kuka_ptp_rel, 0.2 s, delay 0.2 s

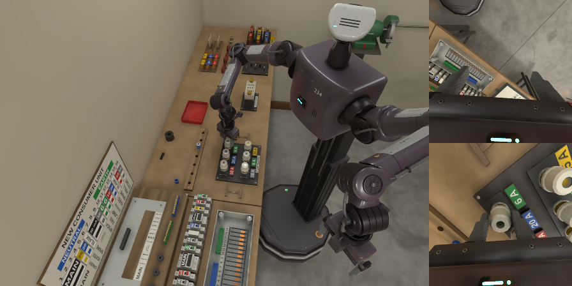R joints 33 64 -61 112 -75 -29 105, 344 -272 79, 0 0 -100, -39 92 0, 41. L joints -3 139 -3 97 -74 48 104, 403 481 471, 0 0 -100, 0 100 0, 110. Torso joints 924. Base. Camera 771 594 1249, -24 -59 -77, -90 43 -5

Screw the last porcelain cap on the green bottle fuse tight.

R: PTP_REL {A1 3.04, A2 0.33, A3 -3.54, A4 -0.26, A5 1.05, A6 1.16, A7 -23.54}
L: PTP_REL {A1 -0.02, A2 0.05, A3 0.02, A4 -0.05, A5 -0.02, A6 0.05, A7 -0.03}
